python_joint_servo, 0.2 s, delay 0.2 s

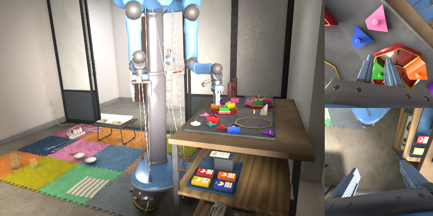R joints 12 -10 120 2 -109 20, 383 -238 1005, 2 0 -100, 51 86 1, 94. L joints 0 -3 97 -2 -93 71, 438 251 903, 0 1 -100, -95 32 0, 28. Torso joints 845. Base. Camera 1707 -623 1268, -90 35 -25, 37 93 -5
right.servo_j([0.202, -0.174, 2.097, 0.035, -1.894, 0.341])
right.gripper.move(0.094)
left.servo_j([0.004, -0.048, 1.696, -0.036, -1.629, 1.234])
left.gripper.move(0.028)
torso.move(0.845)
base.move(0.000, 0.000, 0.000)

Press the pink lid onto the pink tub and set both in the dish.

right.servo_j([0.203, -0.175, 2.097, 0.036, -1.893, 0.341])
left.servo_j([-0.205, -0.037, 1.651, -0.035, -1.601, 1.438])
